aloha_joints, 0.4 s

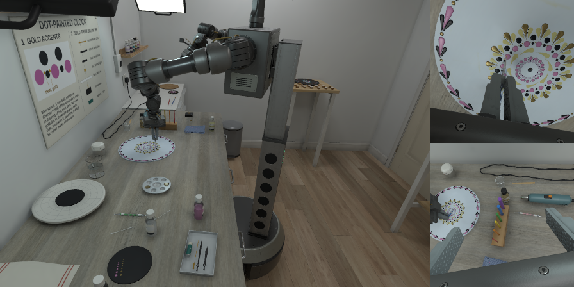R joints 84 52 -71 128 -67 -20 -58, 542 -193 1130, 55 44 -71, 62 -78 0, 110. L joints 76 20 -110 87 -60 -14 106, 515 149 811, 7 -6 -100, 77 64 2, 6. Torso joints 814. Base. Camera -170 1241 1436, 26 -85 -46, -95 -32 5
[1.325, 0.347, -1.926, 1.519, -1.040, -0.247, 1.843, 0.06, 1.464, 0.905, -1.237, 2.241, -1.161, -0.358, -1.018, 1.00, 0.814, 0.000, 0.000, 0.000]

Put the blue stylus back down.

[1.330, 0.372, -1.923, 1.559, -1.048, -0.257, 1.855, 0.00, 1.464, 0.905, -1.237, 2.241, -1.161, -0.358, -1.017, 1.00, 0.814, 0.000, 0.000, 0.000]
